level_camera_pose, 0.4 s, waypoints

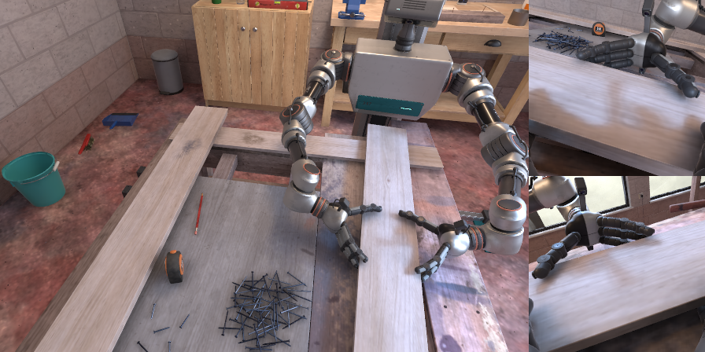R 303 719 545, 87 23 -43, -46 13 -88, 126, tips 0 -95 132, 23 92 135, 0 106 126, -23 92 135. L 395 720 521, -97 22 9, 7 -11 99, 126, tips 0 95 132, 23 -92 135, 0 -105 126, -23 -92 135. Base. Camera 765, 0 67 74, 100 0 0
R576680386587523457454513412126t500500500i500500500m500500500r500500500 L599680380403522509507489599126t500500500i500500500m500500500r500500500 B500500500

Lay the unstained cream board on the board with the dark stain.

R580679387590523464460513409126t500516512i500484510m500496503r500484510 L596680383404522515512489599126t500491506i500508505m500505504r500509506
